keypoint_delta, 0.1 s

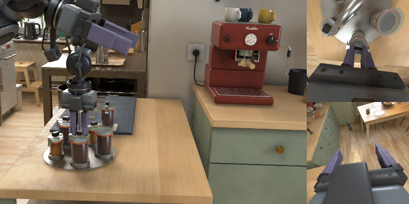R -45 75 661, 93 36 -8, -8 -1 -100, 94. L -208 383 987, -1 100 1, 100 1 -7, 21. Base. Camera 1302, 1 28 96, 100 -4 0

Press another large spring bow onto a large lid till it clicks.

R500500500 L500505500479500501521500499 B500500500
